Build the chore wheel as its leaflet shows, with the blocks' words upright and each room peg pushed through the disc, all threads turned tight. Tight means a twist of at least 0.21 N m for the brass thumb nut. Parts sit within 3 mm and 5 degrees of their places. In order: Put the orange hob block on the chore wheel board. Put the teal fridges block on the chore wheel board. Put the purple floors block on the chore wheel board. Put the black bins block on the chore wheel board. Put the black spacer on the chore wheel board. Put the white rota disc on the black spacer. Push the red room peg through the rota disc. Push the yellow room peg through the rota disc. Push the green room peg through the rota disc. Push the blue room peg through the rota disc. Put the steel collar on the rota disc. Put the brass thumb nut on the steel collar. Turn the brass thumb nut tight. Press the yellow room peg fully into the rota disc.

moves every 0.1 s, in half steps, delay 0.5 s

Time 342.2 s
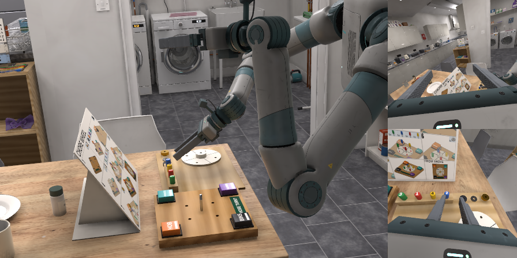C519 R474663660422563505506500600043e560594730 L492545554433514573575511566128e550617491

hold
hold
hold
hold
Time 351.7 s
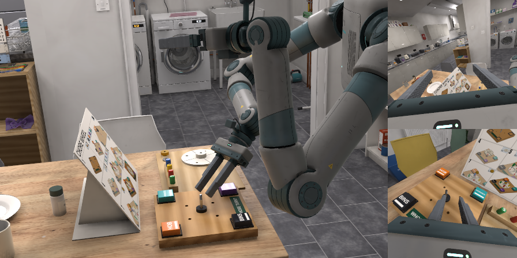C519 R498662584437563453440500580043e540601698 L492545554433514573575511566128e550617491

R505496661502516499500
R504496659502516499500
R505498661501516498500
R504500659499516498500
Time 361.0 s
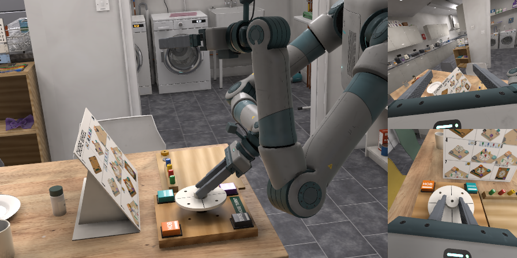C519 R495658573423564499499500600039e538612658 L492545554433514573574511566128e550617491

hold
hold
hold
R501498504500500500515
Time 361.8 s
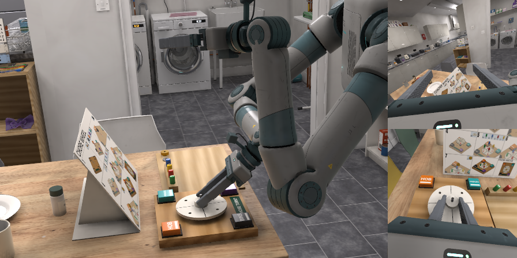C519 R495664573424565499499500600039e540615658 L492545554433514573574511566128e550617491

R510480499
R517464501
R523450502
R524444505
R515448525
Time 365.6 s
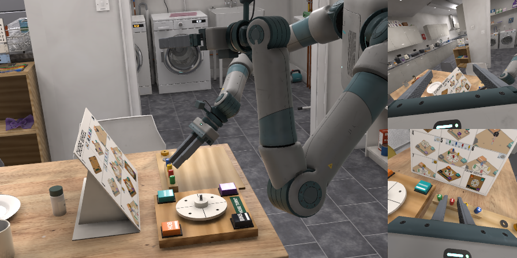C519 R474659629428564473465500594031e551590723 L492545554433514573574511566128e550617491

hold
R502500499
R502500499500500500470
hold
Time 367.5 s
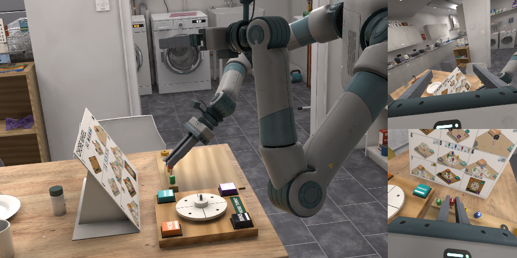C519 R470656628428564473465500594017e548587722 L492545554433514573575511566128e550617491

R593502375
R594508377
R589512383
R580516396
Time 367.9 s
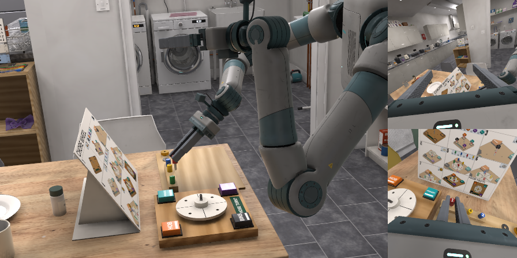C519 R476650620428564473465500594017e545587718 L492545554433514573574511566128e550617491

R567520414
R549522438
R533522461
R519514480
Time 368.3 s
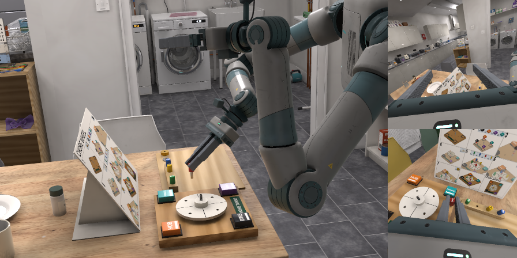C519 R490651601428564473465500594017e540595703 L492545554433514573574511566128e550617491

hold
R505502496
hold
hold
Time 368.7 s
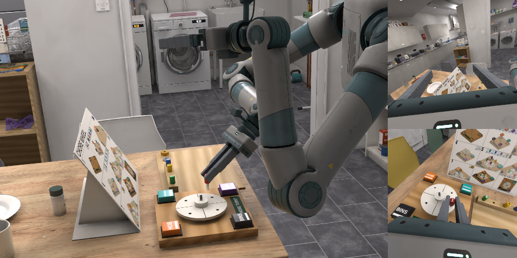C519 R501654586428564473465500594017e538604688 L492545554433514573574511566128e550617491

hold
hold
hold
R501498504
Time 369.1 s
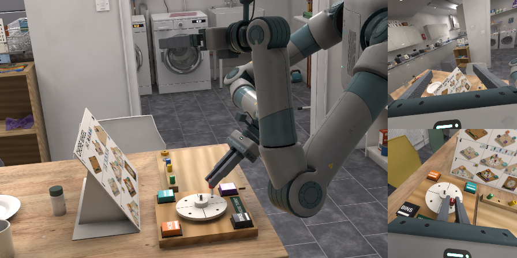C519 R503656584428564473465500594017e539606685 L492545554433514573574511566128e550617491

hold
hold
R503498503
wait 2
R501504504
R501512504
R501520504
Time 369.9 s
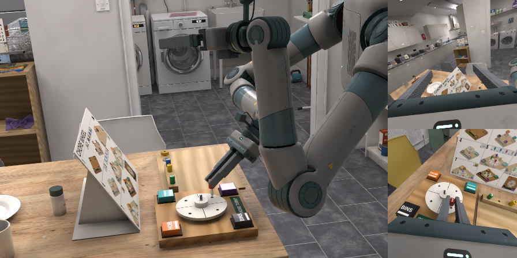C519 R503656584428564473465500594017e539606685 L492545554433514573575511566128e550617491

R503524503
R504524501
R506524500
R506520500
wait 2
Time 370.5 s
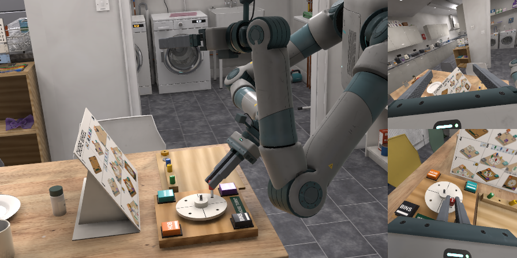C519 R503657584428564473465500594017e539607685 L492545554433514573575511566128e550617491

hold
hold
hold
R505510503
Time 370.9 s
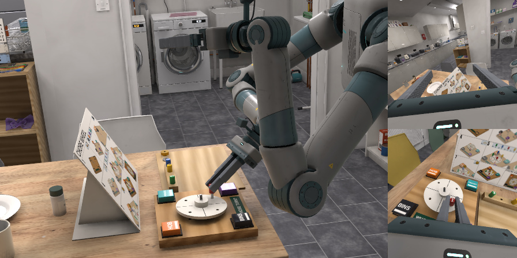C519 R503660584427563473465500594017e540609685 L492545554433514573574511566128e550617491

R505514503
R505522503
R505528503
R505532503
R505532503
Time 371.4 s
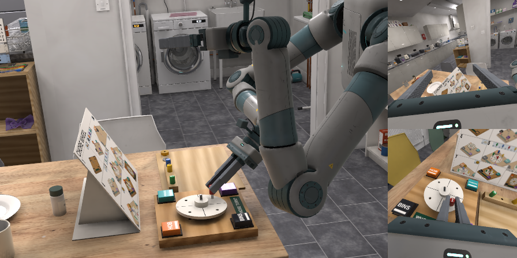C519 R503661584427563473465500594017e541609685 L492545554433514573575511566128e550617491

hold
hold
hold
R505508503
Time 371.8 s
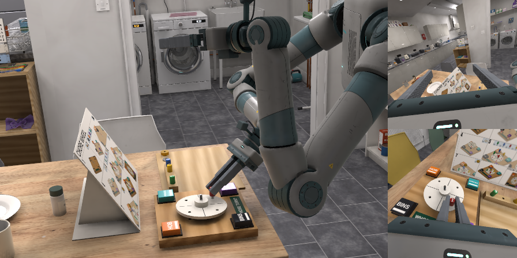C519 R503663584427563473465500594017e541610685 L492545554433514573574511566128e550617491

R504502505
R504498505
R504494505
R504492505
R504494505501500498514
hold
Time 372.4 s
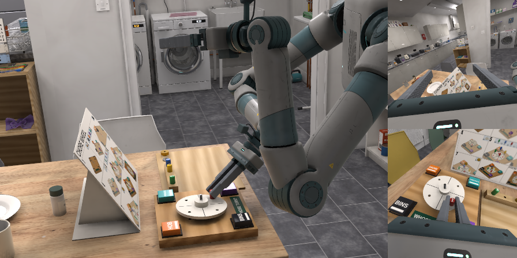C519 R504664584427562473465500594017e542611685 L492545554433514573574511566128e550617491

R503496503500500500500
hold
R502494501
R509482504
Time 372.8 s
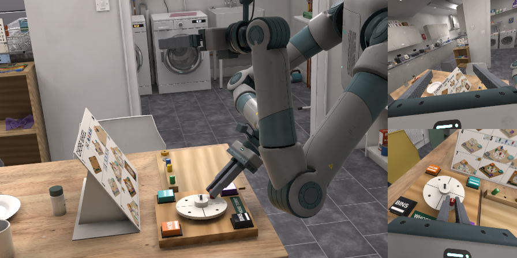C519 R503664584428564473465500594017e542610685 L492545554433514573574511566128e550617491

R515468508
R517460514
R511458524
R493464548
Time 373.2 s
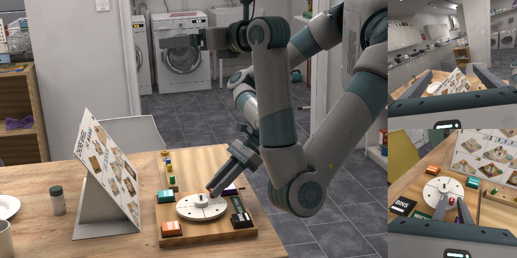C519 R504664584428564473465500594031e541610686 L492545554433514573575511566128e550617491

R472470577
R451478604501504502500
R439484622
R431488630499506502500
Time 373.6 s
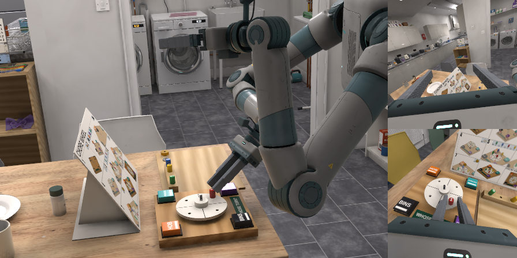C519 R505660585428564473465500594031e541609687 L492545554433514573575511566128e550617491

R428490633499506502500
R426496634
R425498632499506502500
R424502628
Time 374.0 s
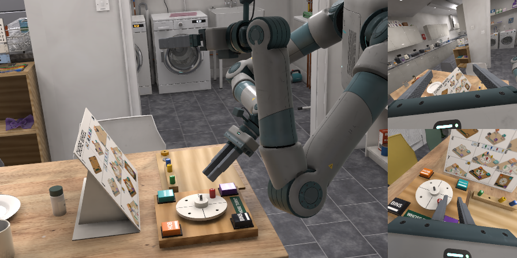C519 R501655597428564474466500594031e541604696 L492545554433514573575511566128e550617491

R428504620499504502500
R435508606501504502500e529458556
R444512587
R457516562
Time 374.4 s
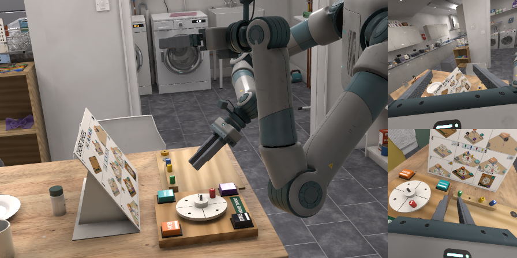C519 R489654617426563475468500595031e547595714 L492545554433514573575511566128e550617491

R470514540
R483510521
R493506510
hold
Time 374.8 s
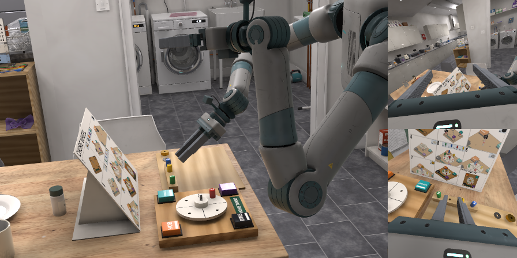C519 R478656635425562477470500595031e553588727 L492545554433514573575511566128e550617491

hold
hold
hold
hold
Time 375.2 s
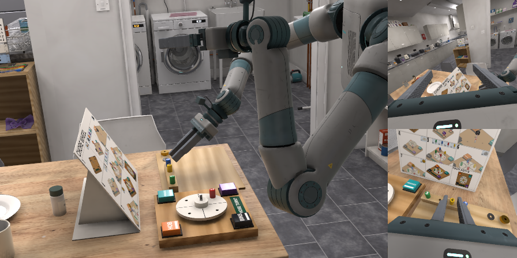C519 R473658642425562477471500596031e555586730 L492545554433514573574511566128e550617491

hold
R503498497
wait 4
R493508498
R487520498
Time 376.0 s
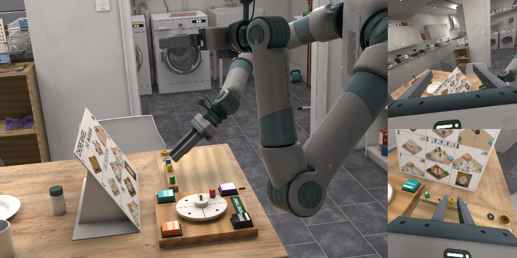C519 R473658642425562477471500596031e555586730 L492545554433514573574511566128e550617491

R480532495
R480538495
R482534495
R488528495
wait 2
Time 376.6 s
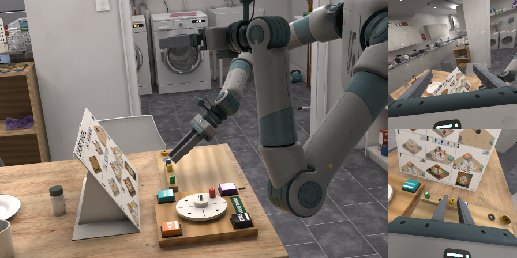C519 R472659641425562477471500596031e555586729 L492545554433514573574511566128e550617491

hold
hold
R502498499500500500470
hold
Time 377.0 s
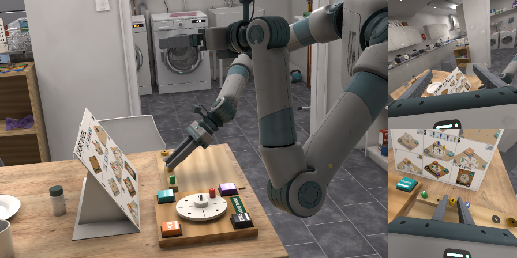C519 R469665640425562477471500596031e554590726 L492545554433514573574511566128e550617491

hold
hold
hold
hold
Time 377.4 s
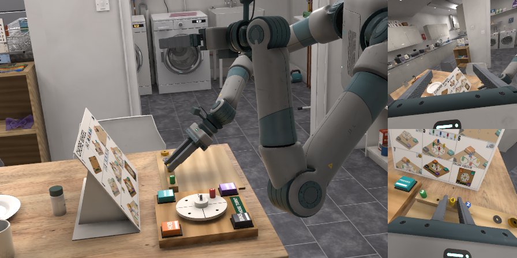C519 R469666640425562477471500596031e553590726 L492545554433514573574511566128e550617491

R500480500
R500462500
R500440500
R503430497
R509426474
R516432448
R524444410
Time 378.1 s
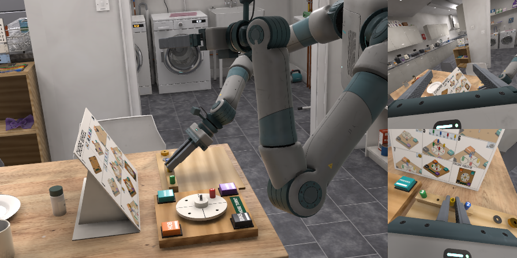C519 R469666640425562477471500596017e553590726 L492545554433514573574511566128e550617491

R531458383
R536472363
R539484354
R541494351
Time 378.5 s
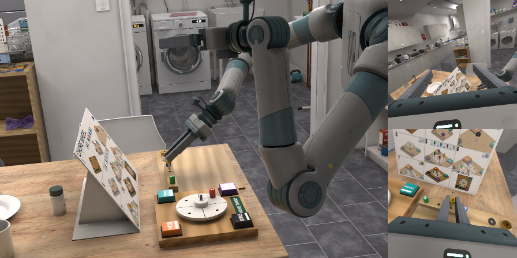C519 R469656640425562477471500596017e552585727 L492545554433514573574511566128e550617491

R540502351
R540510355
R539516362
R534522380
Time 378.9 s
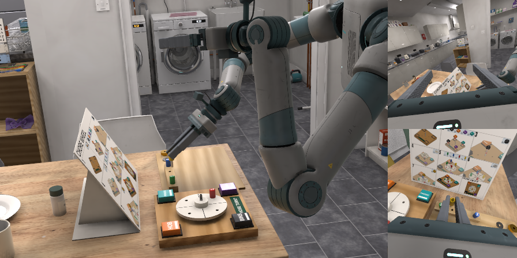C519 R473649624425562478471500596017e545585718 L492545554433514573574511566128e550617491

R530526400
R522528431
R515526456
R508518479
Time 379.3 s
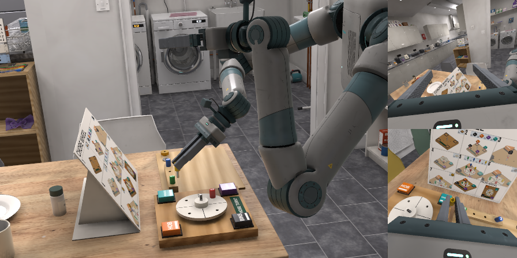C519 R478649601425563478471500596017e536592699 L492545554433514573574511566128e550617491

hold
R503502497
hold
hold
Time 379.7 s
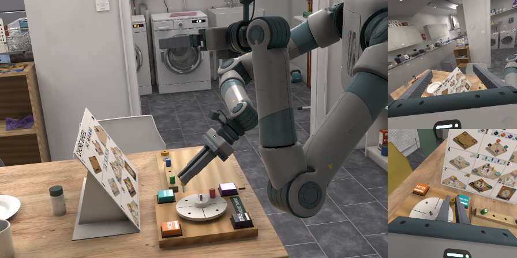C519 R483653584425562478471499596017e533598683 L492545554433514573574511566128e550617491

hold
hold
hold
R501498504
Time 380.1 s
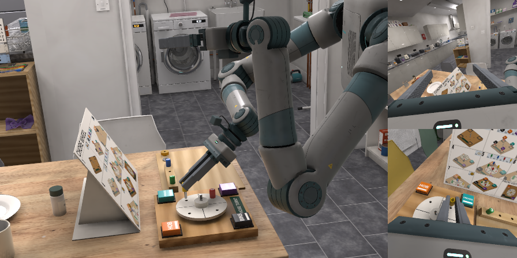C519 R484656581425562478471500596017e533600680 L492545554433514573574511566128e550617491

hold
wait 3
R501504504
R502512506498500499500
R504520505
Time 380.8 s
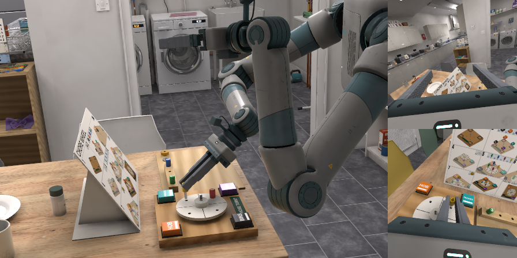C519 R484656581425562478471500596017e533600680 L492545554433514573575511566128e550617491

R503522503
R505524503
R505524503
R504522505502500499500
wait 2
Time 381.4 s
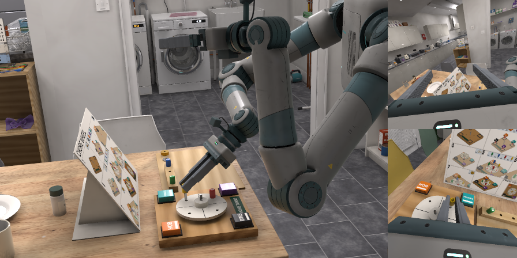C519 R483657582425563477471500596017e534601681 L492545554433514573575511566128e550617491

hold
hold
hold
R502506506
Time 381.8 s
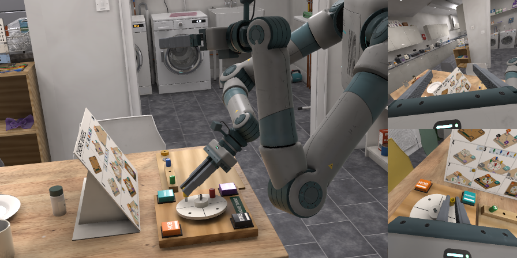C519 R484660581425562476471501596017e535603681 L492545554433514573574511566128e550617491

R500508506
R500516506
R500522506
R500526506
R502526506
R502522506
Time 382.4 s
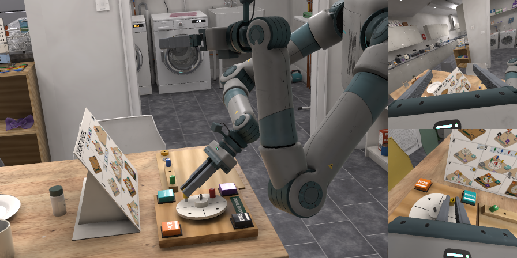C519 R484661581425562476470501596017e535603681 L492545554433514573574511566128e550617491

hold
hold
hold
hold
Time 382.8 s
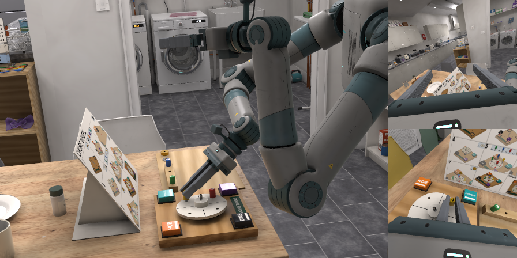C519 R484663581425562476470501595017e536604681 L492545554433514573574511566128e550617491

R500506506
R498500507
R498496507
R498494507
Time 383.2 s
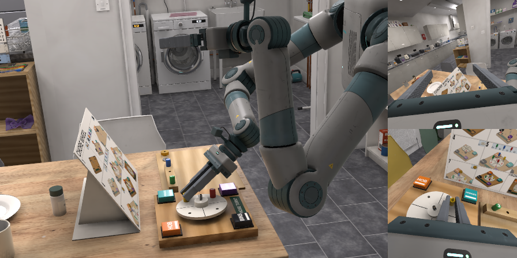C519 R484664581425562476470501596017e536605680 L492545554433514573574511566128e550617491

R497492505
R497494505501500502514
hold
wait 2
R504496501
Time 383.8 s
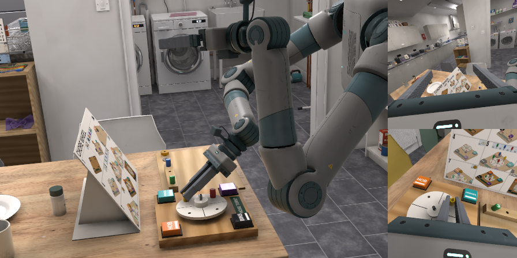C519 R484664582426563476470501596017e536605681 L492545554433514573574511566128e550617491

R509482504
R518464505
R524448510e487472512
R525444514e487470514
R517450530
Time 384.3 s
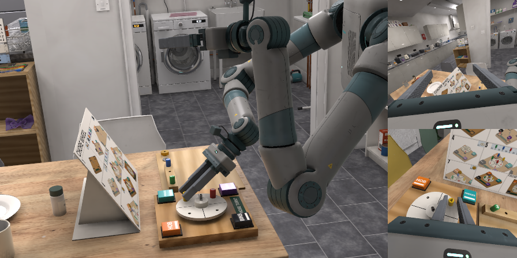C519 R483664582425562476470500595031e536604681 L492545554433514573575511566128e550617491

R505464555500498500500
R487478587500492500500
R472490614500484500500
R464500629502478499500
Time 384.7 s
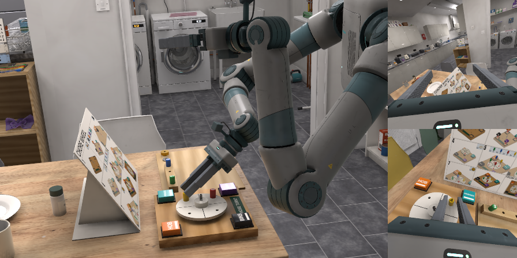C519 R485660582425562476470501595031e535603682 L492545554433514573575511566128e550617491

R461508632501478498500
R461512619499482498500
R465516602500486500500
R473518572
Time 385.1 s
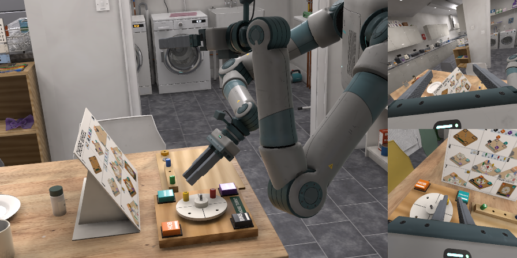C519 R486654589426562476469500595031e535598689 L492545554433514573575511566128e550617491

R481520549
R489514526
hold
hold
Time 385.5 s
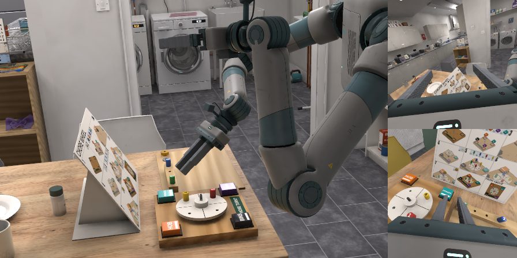C519 R480655609429563468459500591031e541589710 L492545554433514573575511566128e550617491

hold
hold
hold
hold
